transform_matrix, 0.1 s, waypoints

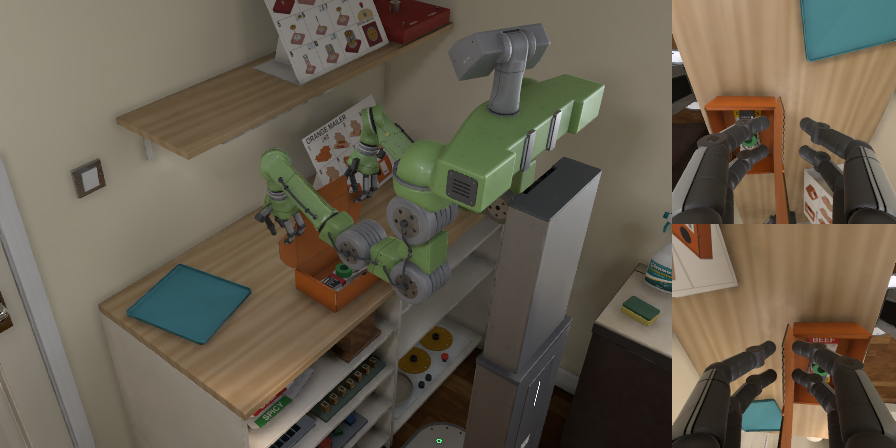R 555 -166 199, 12 17 -98, -99 4 -11, 17, tips 19 -16 146, 18 17 147, -18 17 147, -18 -17 147. L 562 136 224, 10 -18 -98, 99 0 10, 33, tips 18 25 147, 18 -24 147, -18 -26 147, -18 26 147. Base. Camera -556 1209 1357, 53 -61 -58, -76 -65 0
right matrix: -0.021 -0.993 0.117 0.555 -0.984 0.042 0.173 -0.166 -0.177 -0.112 -0.978 0.199; gripper: 0.017; thumb: 0.019 -0.016 0.146; index: 0.018 0.017 0.147; middle: -0.018 0.017 0.147; ring: -0.018 -0.017 0.147
left matrix: 0.019 0.995 0.102 0.562 0.984 -0.001 -0.177 0.136 -0.176 0.104 -0.979 0.224; gripper: 0.033; thumb: 0.018 0.025 0.147; index: 0.018 -0.024 0.147; middle: -0.018 -0.026 0.147; ring: -0.018 0.026 0.147
base: 0.000 0.000 0.000

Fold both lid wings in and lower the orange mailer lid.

right matrix: -0.031 -0.993 0.111 0.555 -0.984 0.050 0.170 -0.167 -0.174 -0.104 -0.979 0.192; gripper: 0.002; thumb: 0.019 -0.008 0.146; index: 0.018 0.009 0.147; middle: -0.018 0.009 0.147; ring: -0.018 -0.009 0.147
left matrix: 0.013 0.995 0.098 0.560 0.985 0.004 -0.174 0.137 -0.174 0.098 -0.980 0.206; gripper: 0.016; thumb: 0.018 0.017 0.147; index: 0.018 -0.014 0.147; middle: -0.018 -0.018 0.147; ring: -0.018 0.018 0.147
base: 0.000 0.001 0.000
